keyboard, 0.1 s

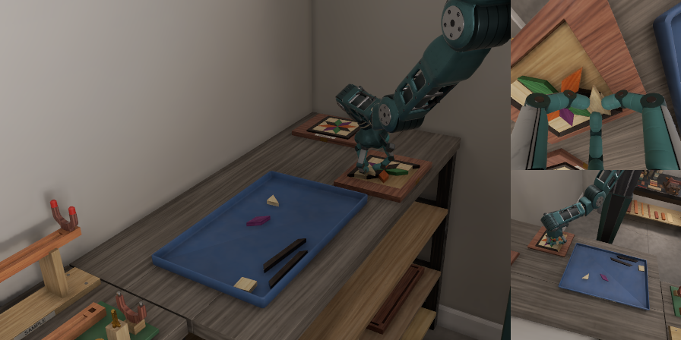R 305 748 1529, -3 100 9, -99 -4 11, 20, tips 0 -19 136, 16 9 136, -15 9 136. Base. Camera 791, -2 43 90, 100 5 0

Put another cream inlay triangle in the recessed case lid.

> d4 f3 s3 k1 q1 x2
